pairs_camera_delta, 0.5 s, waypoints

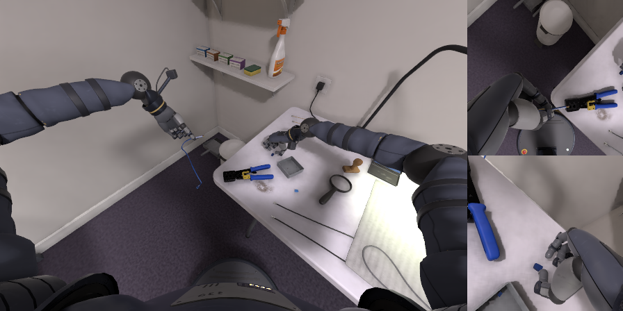R 190 -16 754, 0 65 76, -79 -47 40, 11, tips 17 29 106, 17 65 108, 6 44 74, -10 40 66, -22 40 60. L -150 -67 569, 68 72 16, 21 2 -98, 0, tips 16 -41 124, 17 -54 126, 6 -45 62, -10 -43 56, -22 -42 51. Base. Head 2 50. Camera 1322, 0 -65 -76

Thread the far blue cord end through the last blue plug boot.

R: position x=+0 y=+12 z=+15 rotation rx=+0.1 ry=-0.1 rz=+0.0 grip=-1 thumb thumb_x=+0 thumb_y=+0 thumb_z=+0 index index_x=+0 index_y=+0 index_z=+0 middle middle_x=+0 middle_y=+0 middle_z=+1 ring ring_x=+0 ring_y=+1 ring_z=+0 little little_x=+1 little_y=+0 little_z=+0 | L: position x=+0 y=+0 z=+0 thumb thumb_x=+3 thumb_y=-9 thumb_z=-3 index index_x=+2 index_y=+11 index_z=-4 middle middle_x=+0 middle_y=+0 middle_z=+0 ring ring_x=+0 ring_y=+0 ring_z=+0 little little_x=+0 little_y=+0 little_z=+0 | base forward=+0 left=+0 turn_left=+0.0
